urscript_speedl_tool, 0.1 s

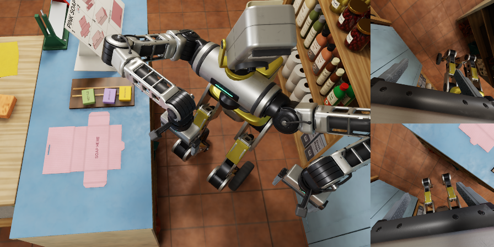R 11 881 399, 0 100 0, -75 0 66, 110. L 346 879 226, 0 100 0, -75 0 66, 110. Base. Camera 1121, 3 89 46, 100 -3 0

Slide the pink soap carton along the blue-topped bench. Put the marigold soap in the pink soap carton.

speedl(in_tool([0.000, 0.000, 0.000, 0.00, 0.00, 0.00]), a=5) # right
rq_move(0) # right
speedl(in_tool([0.000, 0.000, 0.000, 0.00, 0.00, 0.00]), a=5) # left
rq_move(0) # left
set_base([0.007, 0.000, -0.09])
